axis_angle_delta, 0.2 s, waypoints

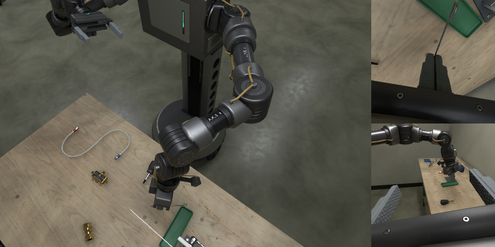R 424 -34 371, 21 98 -7, 94 -18 28, 110. L 684 414 95, 33 -2 -94, 81 52 27, 1. Camera 797 613 868, -44 -35 -83, -61 79 -1

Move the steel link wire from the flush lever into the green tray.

right position: 0.0 0.0 0.0
left position: 1.7 3.3 -1.0; rotation: 0.00 -0.21 0.98 30.0; gripper: 0.0
